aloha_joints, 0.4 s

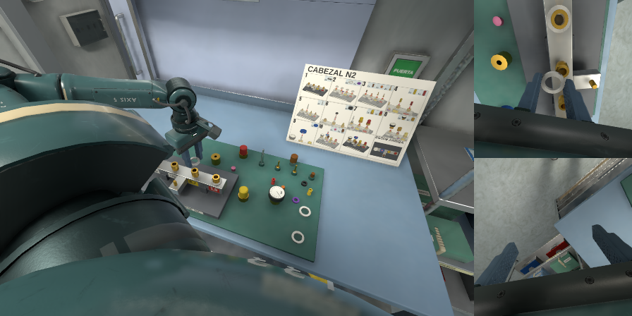R joints 117 56 -95 121 -68 97 -114, 358 -214 330, 0 0 -100, 0 100 0, 110. L joints 88 104 -103 124 -98 78 -62, 273 452 130, 0 1 -100, -99 -14 0, 33. Torso joints 494. Base. Head 47 46. Camera 84 59 563, 47 51 -72, 73 -68 0
[1.527, 1.816, -1.791, 2.159, -1.717, 1.354, -1.074, 0.30, 2.038, 0.985, -1.651, 2.116, -1.188, 1.700, -1.995, 1.00, 0.494, 0.000, 0.000, 0.000, 0.823, 0.799]

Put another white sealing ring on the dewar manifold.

[1.503, 1.821, -1.807, 2.216, -1.743, 1.330, -1.017, 0.21, 2.038, 0.986, -1.651, 2.117, -1.188, 1.700, -1.995, 1.00, 0.494, 0.000, 0.000, 0.000, 0.823, 0.799]
